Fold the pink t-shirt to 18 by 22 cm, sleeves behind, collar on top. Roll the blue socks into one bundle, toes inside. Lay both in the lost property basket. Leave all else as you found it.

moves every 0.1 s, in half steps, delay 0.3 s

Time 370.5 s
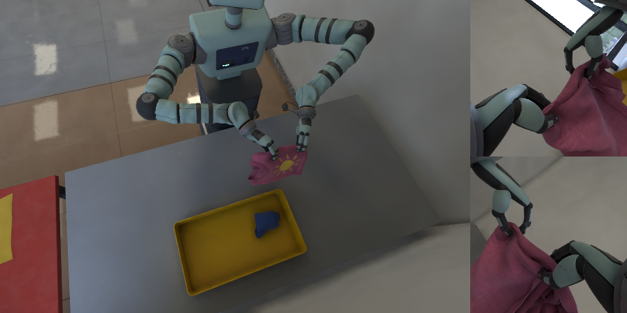C566 R535678326544574450549433444004t515535603i518552605m503551605e426654358 L561678334492574434509567574002t514464602i517449605m504450604e610634429

R503496504 B512435500
B511438500
B510442500
B510447500
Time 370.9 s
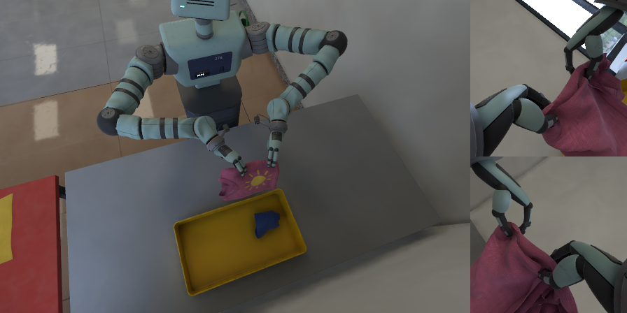C566 R508679310544574450549433444004t515535603i518552605m503551605e399654343 L534678319492575434509567574002t514464602i517449605m504450604e584634414

B509452500
B508459500
B506465500
B505471500
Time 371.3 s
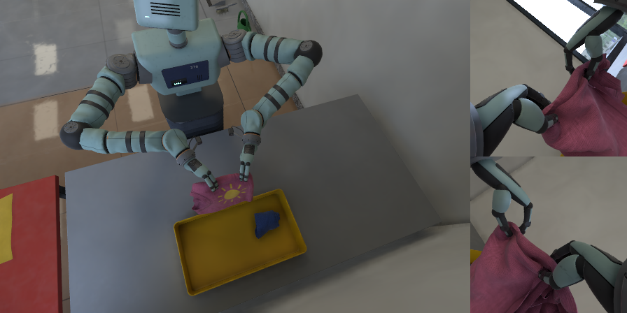C566 R485678298544574450549433444004t515535603i518552605m503551605e378654331 L511678307492575434509567574002t514464602i517449605m504450604e562634402

B504478500
B503485500
B501492500
hold
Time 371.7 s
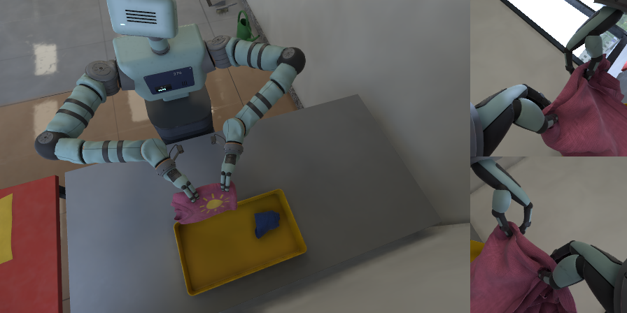C566 R472678291544574450549433444004t515535603i518552605m503551605e367654325 L498678299492575434509567574002t514464602i517449605m504450604e551634396

hold
hold
hold
hold
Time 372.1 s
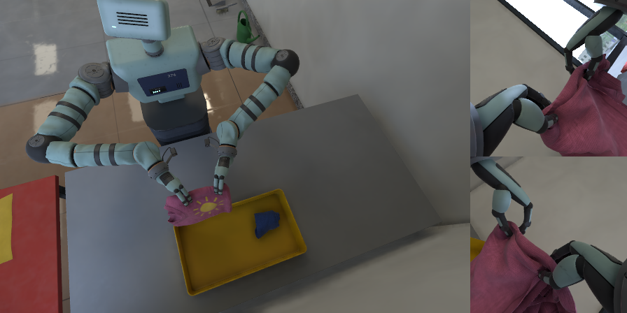C566 R470678290544574450549433444004t515535603i518552605m503551605e365654324 L496678298492575434509567574002t514464602i517449605m504450604e549634395

hold
hold
hold
hold
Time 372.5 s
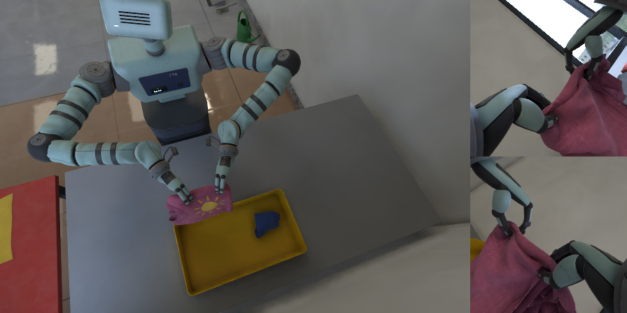C566 R470678290544574450549433444004t515535603i518552605m503551605e365654324 L496678298492574434509567574002t514464602i517449605m504450604e549634395

hold
hold
hold
hold
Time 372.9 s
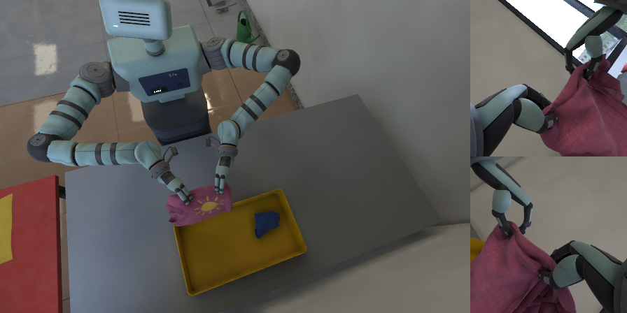C566 R470678290544574450549433444004t515535603i518552605m503551605e365654324 L496678298492574434509567574002t514464602i517449605m504450604e549634395

hold
hold
hold
hold
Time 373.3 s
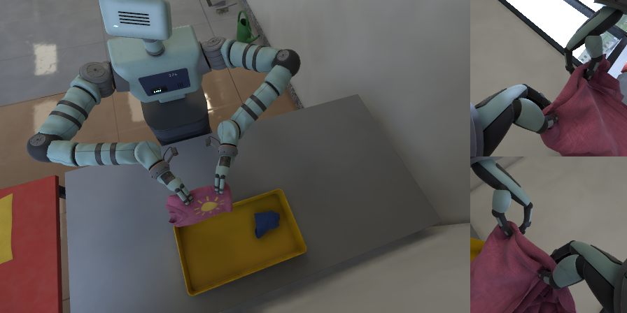C566 R470678290544574450549433444004t515535603i518552605m503551605e365654324 L496678298492574434509567574002t514464602i517449605m504450604e549634395

R496474499 L496474499
R495454493502502502500 L493454493502498500500
R494450487 L494450487
R495456483502502502500 L495458483502498500500
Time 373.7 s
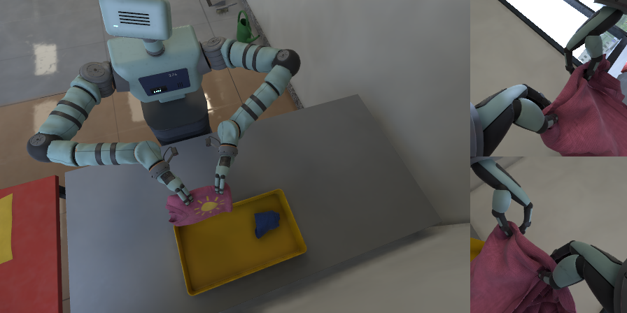C566 R470677289544574450549433444004t515535603i518552605m503551605e364653324 L496677298492574434509567574002t514464602i517449605m504450604e549633395

R499468478 L497468478504498499500
R500480474502500502500 L498480472e475480484
R500490464503500504500 L498490464502500500500e474490476
R501498453 L501496455502500500500
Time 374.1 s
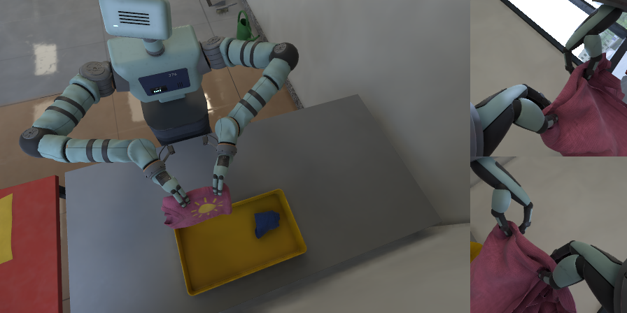C566 R469668285542576450549435442004t515535603i518552605m503551605e364647325 L495668294493576436508565576002t514464602i517449605m504450604e545627394

R504504445500500502500e518498497 L506504444
R507508438502500502500 L509508438502500500500
R509510442 L509510442
R508514450 L508514450502498500500
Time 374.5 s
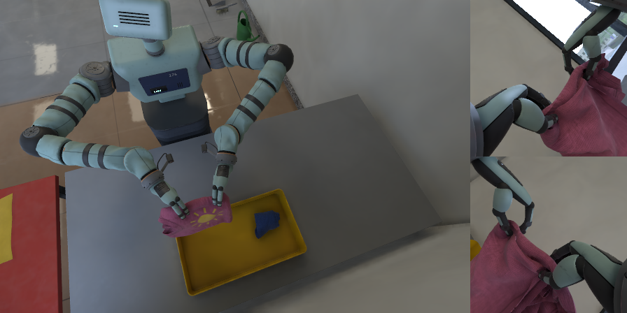C566 R470668275541578452551437441004t515535603i518552605m503551605e367645325 L495668283493577437508563577002t514464602i517449605m504450604e539626388

R506522463500502502500 L506522463
R504532473 L504532473
R503542481 L505542479
R503550483500500498500 L503550483
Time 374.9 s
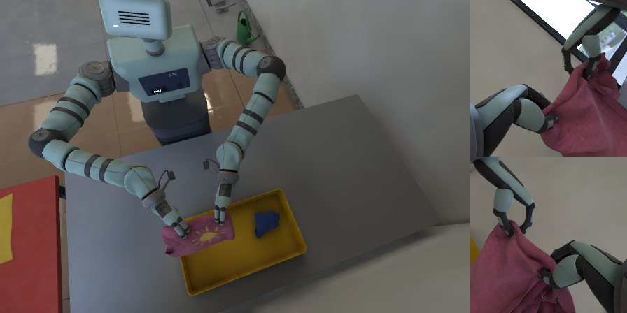C566 R472672263540579453551439440004t515535603i518552605m503551605e372648324 L497672272494579439507561579002t514465602i517449605m504450604e534630381

R503552483 L503552483
R505548481 L505548483e490546475
R511540480498500498500 L511540480e491544481
R515534477 L515534477498500498500e493552483
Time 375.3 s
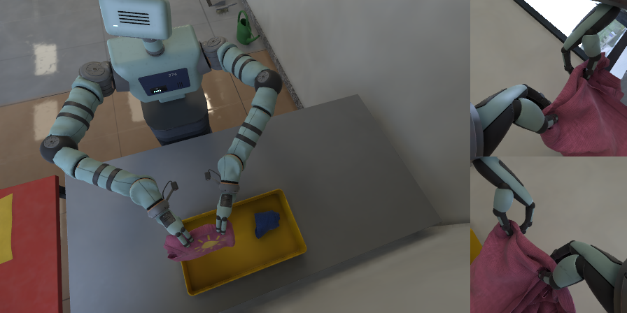C566 R473682259540579453551439440004t515535603i518552605m503551605e374654323 L498682267494579439507562578002t514465602i517449605m504450604e534638377

R521530477496500499500 L523528476496500499500e494552485
R527528478 L527528478496500501500e492552485
R527526478498500498500 L529526477496500501500e490550487
R527524478497500496500 L527526478496500501500e486550486
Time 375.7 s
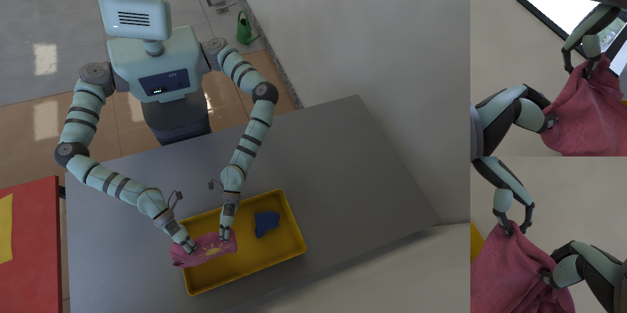C566 R476692252541578452550437441004t515535603i518552605m503551605e381664322 L502692261494578438508563578002t514464602i517449605m504450604e532650372

R523524480 L523526480496500501500
R521522481498500498500 L521522481
R519522481 L521520481
R520520483498500498500 L520520483496500501500
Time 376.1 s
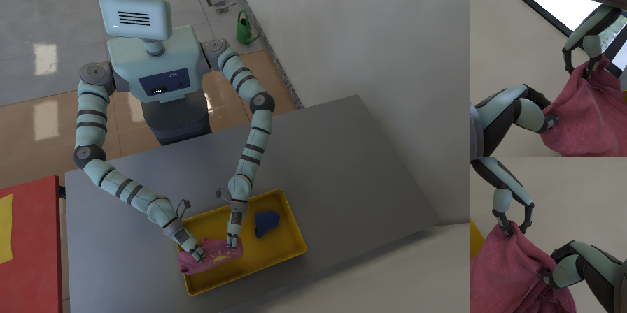C566 R482698248542577452550436441004t515535603i518552605m503551605e389668322 L507698256494577436508564576002t514464602i517449605m504450604e531657371

R520520485 L518520483
R518518487498502498500 L518518485
R509506495 L511508494
R498498502498500500500
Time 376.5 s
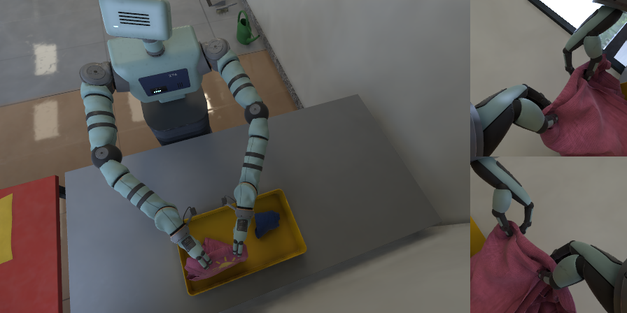C566 R487705242543576451549435442004t515535603i518552605m503551605e403674326 L513704250493576435508565575002t514464602i517449605m504450604e526670368

hold
L495494507
hold
R497498507
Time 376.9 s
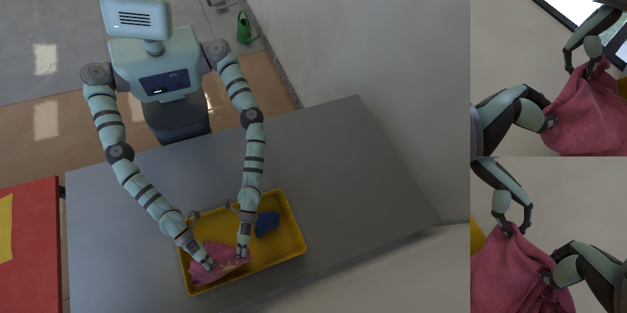C566 R489706240543575450549434443004t515535603i518552605m503551605e409675328 L514706249493576435507566575002t514464602i517449605m504450604e523673367

L497494507
L495494509
hold
hold
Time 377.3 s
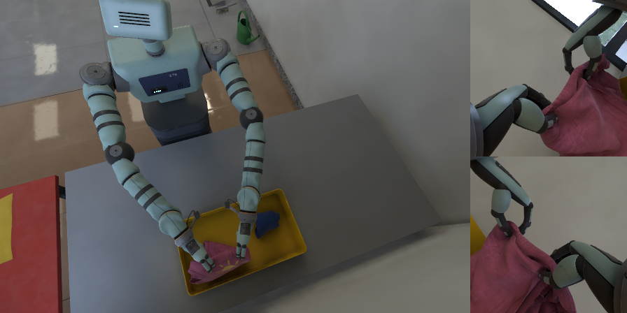C566 R489706240543575450549434443004t515535603i518552605m503551605e409675328 L514706249493576435507566575002t514464602i517449605m504450604e523673367

hold
hold
hold
hold
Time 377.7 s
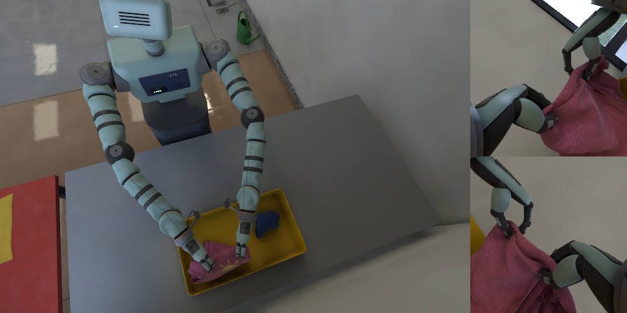C566 R489706240543575450549434443004t515535603i518552605m503551605e409675328 L514706249493575435507566575002t514464602i517449605m504450604e524673367

hold
hold
hold
hold
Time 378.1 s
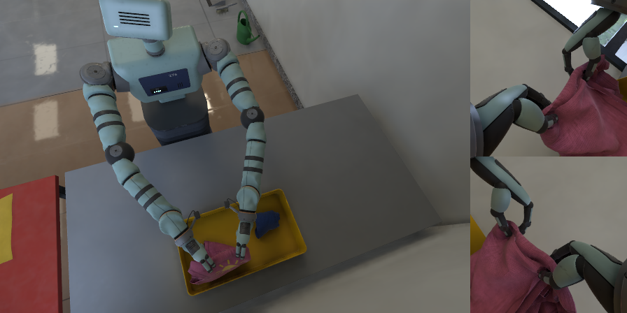C566 R489706240542575450549434443004t515535603i518552605m503551605e409675328 L514706249493575435507566575002t514464602i517449605m504450604e524673367

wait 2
R494506513 L496502513
R493514519502500502500 L493512519502500500500
R491518524 L491518522
R490520526502500502500 L491516524502500500500
R490518526505500503500 L490518526506500499500
R488520528507500507500 L488520528512500498500
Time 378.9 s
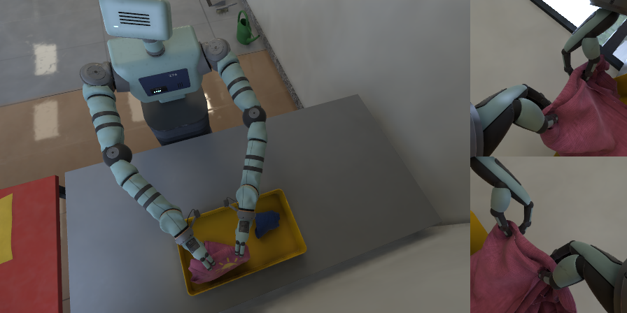C566 R488709243542576451549435442004t515535603i518552605m503551605e404677327 L513709252493576436507565576002t514464602i517449605m504450604e527673369

R489522532509500509500 L486520530514500498500
R487522532511500508500e485480492 L487522532514500498500
R485524535512500510500e487480494 L487524532514500500500
R485526533512500510500e491486495 L488526530516500500500
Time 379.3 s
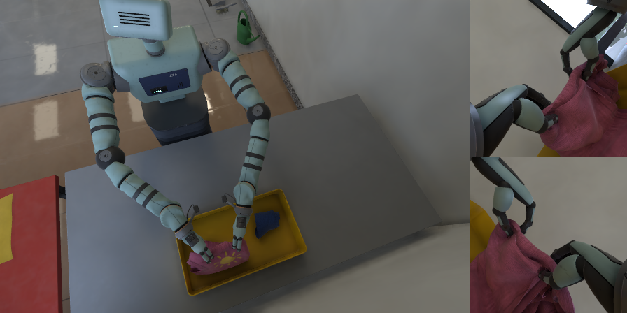C566 R486714247539580454552440439004t515535603i518552605m503551605e400678326 L511714257494580440508560579002t514465602i517449605m504450604e530671370

R488528530514498510500 L486526530518502497500
R490530530516498514500 L486528530520502497500
R488528530516500514500 L488530528522500497500t501487495
R488530528516500514500 L488532526522500499500
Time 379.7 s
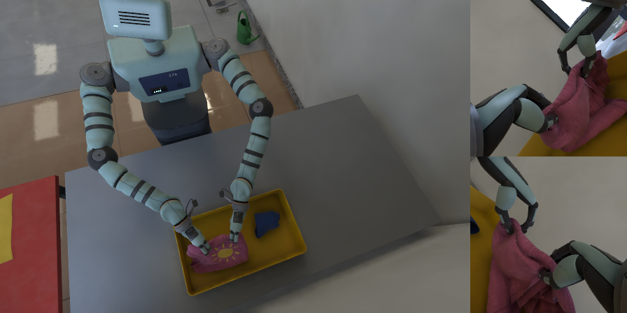C566 R483721255532587462556450434004t514535603i518552605m503551604e395674324 L508721264495587451509550586002t514465602i517449604m504450604e531664370

R490532526517500516500 L490530524522500499500i500511496
R491530524517500516500 L489530522524500496500m500505498
R491532522516500514500 L491530520522500497500
R493530517516500514500 L494530515520498497500i499511496
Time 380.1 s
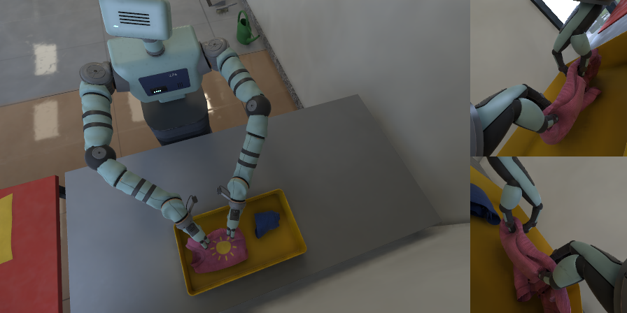C566 R481729260522594473561465429004t514534603i518551605m503551604e397670324 L506729270496594465510535593003t514465603i518449604m504450604e526657368

R494528513516500514500 L494530513520500497500
R498526512514500512500 L494526511520500497500i499511496e440510479
R498516510509500507500 L497514507514500498500
Rt501515493 Lt501486494
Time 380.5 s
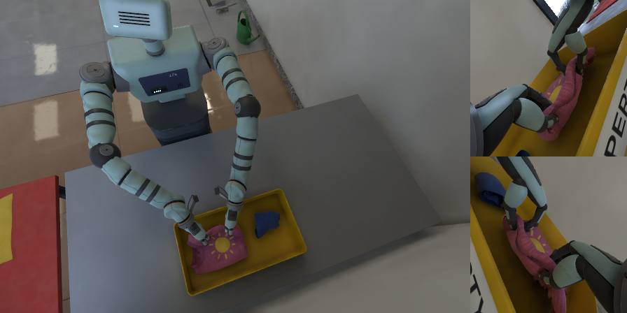C566 R480737264512598485564481425004t514534603i518551605m503551604e402669325 L505737273498598480510520598003t514465603i518450604m504450604e515654363

L499496504i499511496
hold
hold
hold
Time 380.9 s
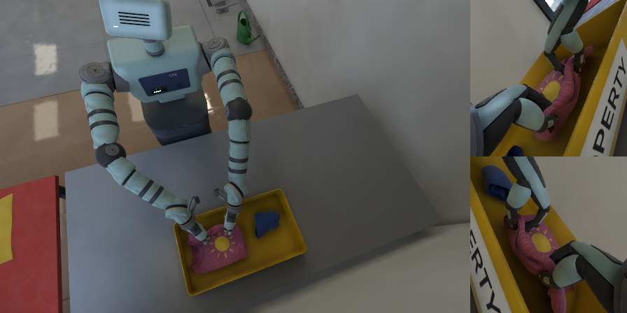C566 R479739264509599489564486425004t514534603i518551605m503551604e404670326 L504739274498599486510514599002t514466603i518450604m504450604e510655362

R497496507500500502500 L500498502
R495496509 L502498502
hold
hold
hold
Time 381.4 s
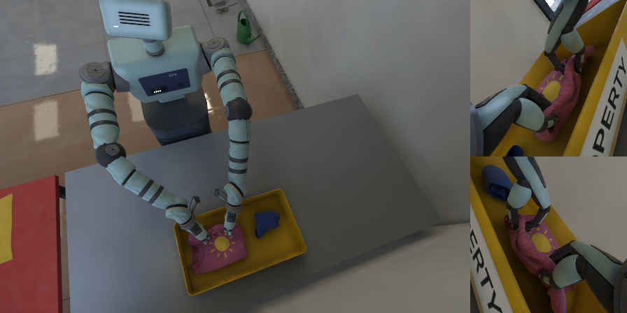C566 R479739265509599490564486425004t515534603i518551605m503551604e404670326 L505739273498599486510514599002t514466603i518450604m504450604e510655362

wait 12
L498496502
R492496501498502498500 L494496499496500501500
R488498498 L489498496494500501500
R486498498497502496500 L489500494494502501500
R486498498497504496500 L489498494494502501500
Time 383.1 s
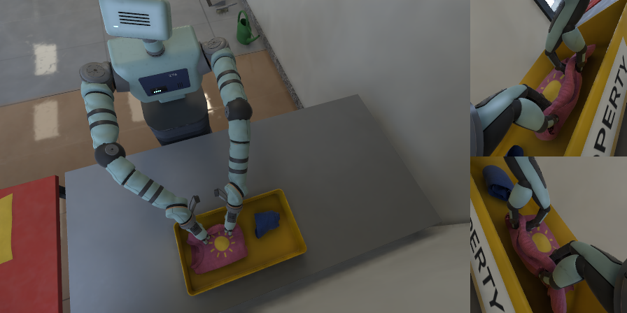C566 R479739265509599489564486425004t515534603i518551605m503551604e403670326 L504739273498599486510514598002t514466603i518450604m504450604e510656362

R486498498498504498500 L489498494494502501500
R486498498496502499500e498498498 L487498494494502501500
R486498498496502499500 L489498494494502501500
R485498496498502498500 L489498494494502499500
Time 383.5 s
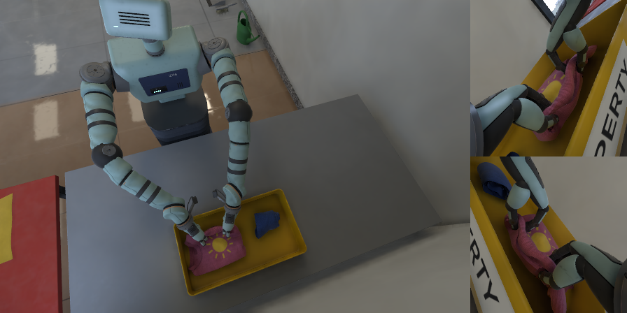C566 R476739263511599487562483423004t514534603i518551605m503551604e401670325 L502739271498598482511519598002t514466603i518450605m504450604e511658362

R485500496498504498500 L489498494494502499500t501485494
R486498498 L489498494
R490498502498502498500 L491500497498500500500
L496498503498500500500m500505498
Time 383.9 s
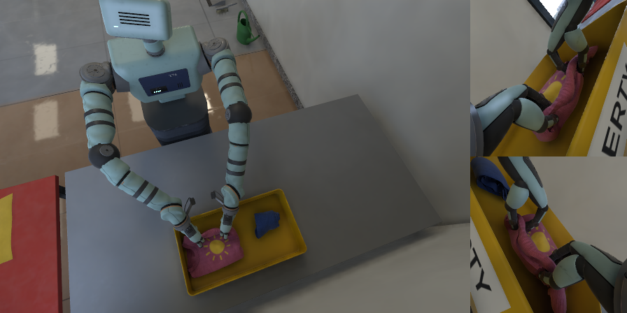C566 R474740262512598485561481423004t514534603i518551605m503551604e399669324 L500740269497598478512522597002t514466603i518450605m504450604e510660361

Lt501485493
Lm500506498
Li499512495
hold
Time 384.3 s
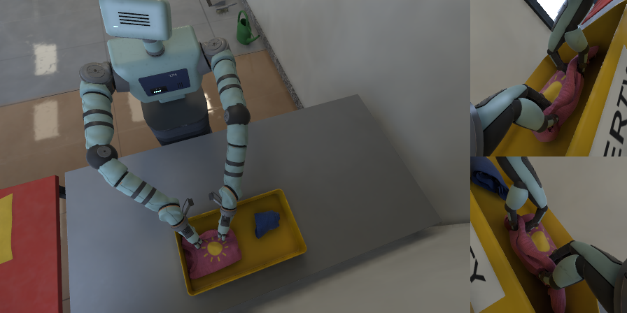C566 R472740261512598483559479422004t514534603i518551605m503551604e398669324 L498740268497597476513524596002t514465603i518450605m504450604e510662361

hold
R495496509502500502500 L499496508504500499500i500512496
R492496511505500503500t500513495i499489497 L500496512508500499500t501488495i501510497m500504499
R492496511507500505500t500508497i499493498m500498500 L500496514508500499500t500498499i501503499m500499500
R494496511507500505500t499499500i499498499m500501500 L502496514508500499500t499506501i500499500m500497500
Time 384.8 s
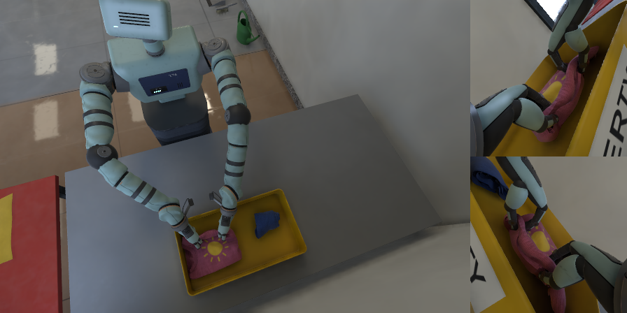C566 R472740261512598483559479422004t514534603i518551605m503551604e398669324 L498740268497597476513524596002t514465603i517450605m504451604e510662361

R496496511505500505500t498487501i500507500m500508501 L502494512510500498500t498514501i500492500m500491500
R495496509505500505500t498492501i500502500m500502501 L502494510510500498500t498510501i500496500m500497500
Rt498487501i500507501m500507501 Lt499511501i500492501m500494501
Rt500489500i500508500m500508500 Lt500509500i500492500m500492500
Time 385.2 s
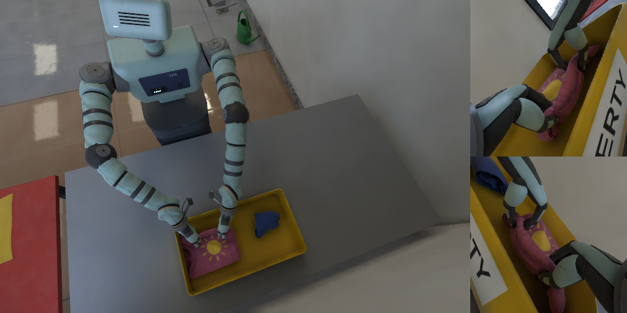C566 R471740262509599488560485421007t514532604i518552605m503551605e398667324 L499740270498598483513518598006t514468604i518449605m503449605e507659361

R499494504t500492500
Lm500495500
Li500498500
Rt500498500i500502500m500501500 Lt500502500i500498500m500498500
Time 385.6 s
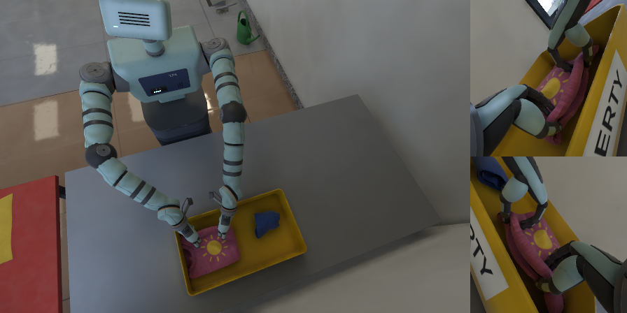C566 R471740263507599490560488421029t512518605i518560605m503560605e398667324 L499740271498599486513514598028t513481604i518440605m503440605e506658360

Rt500496500i500504500m500504500 L501496506t500504500i500496500m500496500
hold
Lt500503500
hold
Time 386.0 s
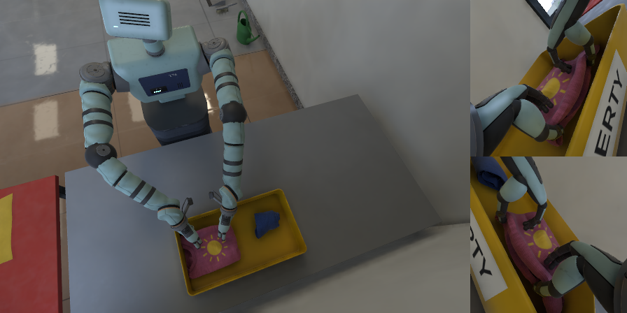C566 R471740263507599490560488421035t512515604i518563605m503563605e398667324 L499740271498599486513514598035t513484604i518437605m503436605e506658360

hold
Rt500497500i500502500m500502500 Lt500503500i500497500m500498500
Rt500495500i500504500m500504500 L499494504t500505500i500496500m500496500
R499494506t500498500i500502500m500502500 Lt500502500i500498500m500498500
R499492506t500494500i500506500m500506500 L501494504t500506500i500494500m500493500
Rt500498500i500502500m500502500 L501492504t500502500i500498500m500498500
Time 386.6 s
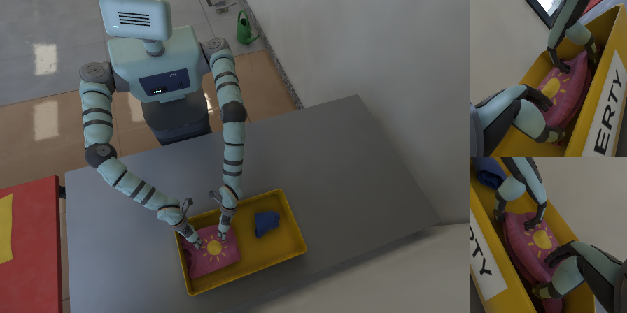C566 R471740263507599490560488421044t512511604i518567605m503568605e398667324 L499740271498599486513514598044t512489604i518432605m503432605e506658361

R499494504t500493500i500507500m500507500 Lt500507500i500493500m500493500
R499492504t501498500i500502500m500502500 L501492504t500502500i500499500m500499500
R499492504t501493500i500507500m500507500 L501492504t500507500i500494500m500494500
R499490504t500491500i500508500m500508500 L499490504t500509500i500492500m500492500
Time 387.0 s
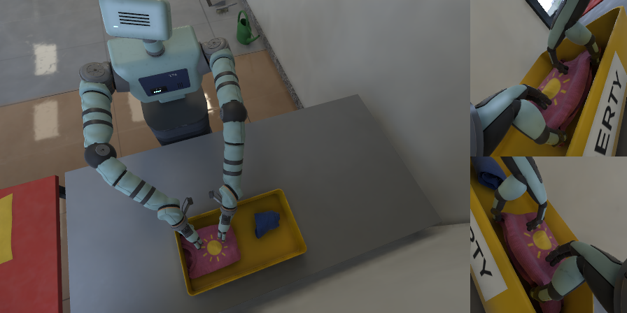C566 R471739263507599490560488421053t512507604i518572605m503572605e398667324 L499739271498599486513514598053t512493604i518428605m503427605e506657361

R497486505t500492500i500508500 L499488504
R497482505498500498500 L501482506498500500500
R497474505 L501474506
R497468507498500498500e496480499 L499466506498500500500
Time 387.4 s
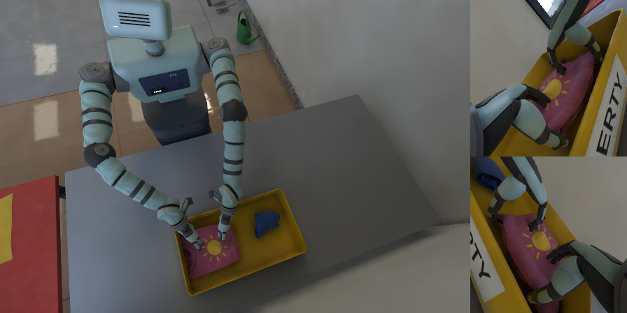C566 R471738263507599490560488421069t513498605i518580605m503580605e398666324 L499738271498599486513514598069t512502604i518420605m503420605e506656361

R497460507498500498500e498476498 L499458506
R497452507498500498500e492474499 L501454506498500500500
R497448509498500498500e490472500 L501448506
R497444509498500498500e490472500 L499444506498500500500
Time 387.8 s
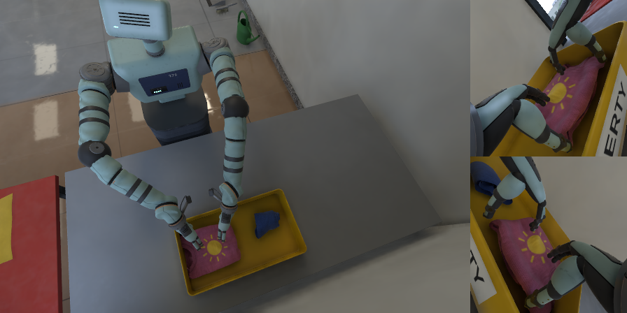C566 R470731263508599488560485421075t513496605i518583605m503583605e395660323 L499731272498599484513516598074t512505604i518418605m503417605e507649362

R497442507498500498500e490470502 L499442506
R497444507 L501444506
R499464506 L501464506
R499486504
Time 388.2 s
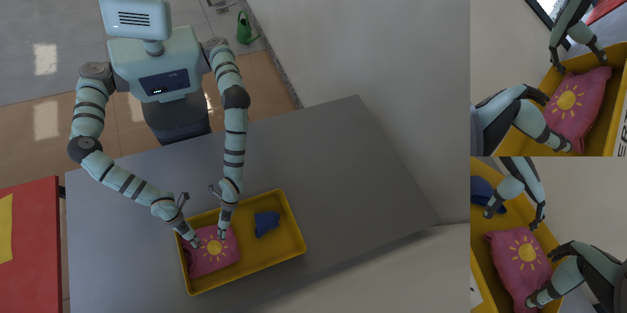C566 R470720264510599486560483422075t513496605i518583605m503583605e392653323 L499720272498599483513517598074t512505604i518418605m503417605e507640364

hold
L500498500498500500500
hold
hold
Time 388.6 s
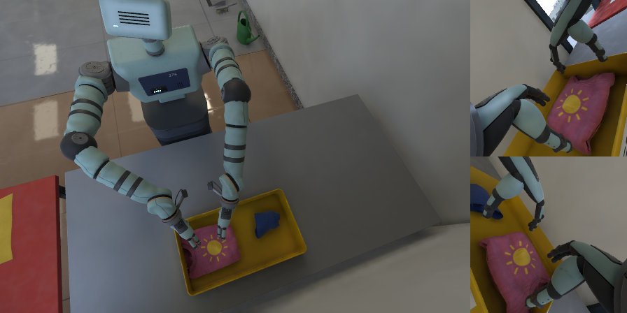C566 R470715264510599486560483422075t513496605i518583605m503583605e391650324 L499716273498599483513517598074t512505604i518418605m503417605e507637365

hold
hold
R500498502
hold
hold
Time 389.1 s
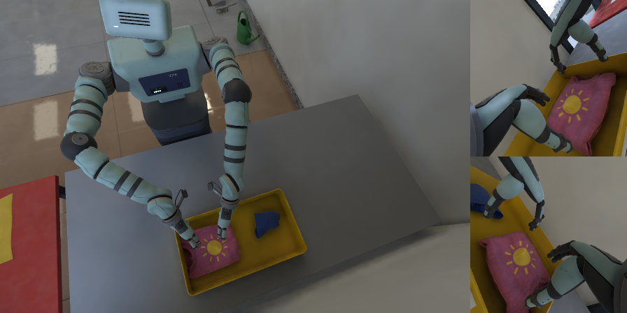C566 R470715264510599486560483422075t513496605i518583605m503583605e391650324 L499716273498598482513518598074t512505604i518418605m503417605e508637365

hold
R481490523t500499500i500501500m501501500 L505490532500504500500i500499500m500499500
R464484544t500498500m501502500 L511484559500506500500t501501500i500498500m500498500
R457480551500500498500i500501500 L511480569500508500500
R457480551t500498500i500501500m500502500 L511480569500508500500t500502500i500498500m500498500
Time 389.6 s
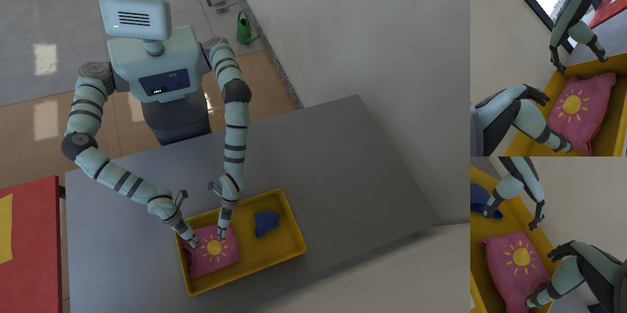C566 R470716264510599486560483422075t513496605i518583605m503583605e389649324 L499716273498598482514518597075t512505604i518418605m503417605e510635366

R457484549 L510482567502508500500
R457486547t500499500i500502500m500502500 L512484567502510502500t500502500i500499500m500498500
R457484547e453476511 L512484567502510502500i500499500
R457482549t500499500m500502500 L512484567500508500500i500499500m500498500
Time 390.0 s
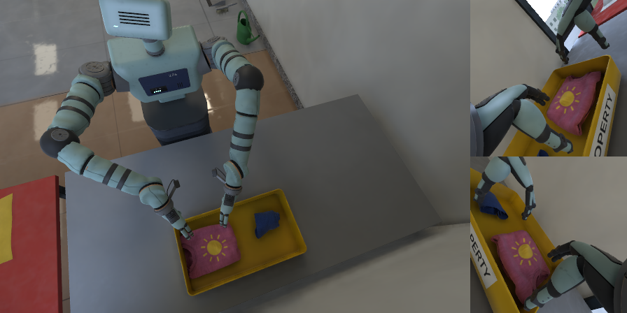C566 R461712275511598486560482422079t512493604i518585605m504585605e376644324 L502712287497598482519518596079t513507604i518415605m503415605e520626375

R457482549 L512482567500508500500
R457484549t500498500i500501500m500502500 L511484569502508500500t500501500i500499500m500498500
R457484547 L512482567502508500500e529480544
R457484547i500502500m500502500 L512484567502508500500t500502499i500499499m500498500e529484546
